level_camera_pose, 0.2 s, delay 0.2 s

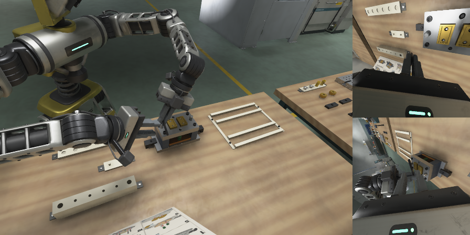R -36 408 363, 68 51 53, -38 86 -33, 24. L -13 452 437, -39 87 -30, 90 43 7, 5. Base. Camera 627, 5 70 71, 100 -8 0
R491602341568551553462586467024 L497613359461587470590543507005 B500500500

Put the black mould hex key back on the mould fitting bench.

R492603342567551554461586467024 L497613359461587470590543508000
